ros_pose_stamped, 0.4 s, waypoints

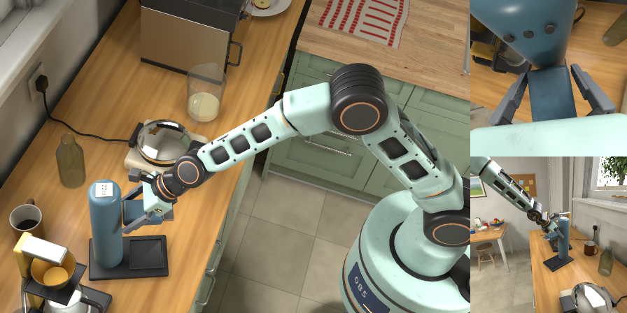R 658 -363 214, 60 -23 -77, -35 -94 0, 73. Camera 947 375 1469, -38 -49 -78, -87 47 13
pose: {position: {x: 0.6581, y: -0.3633, z: 0.2141}, orientation: {x: 0.925, y: -0.167, z: 0.337, w: 0.062}}
gripper: {position: 0.0726}

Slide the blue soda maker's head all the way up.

pose: {position: {x: 0.6581, y: -0.3633, z: 0.2181}, orientation: {x: 0.924, y: -0.167, z: 0.337, w: 0.062}}
gripper: {position: 0.0494}
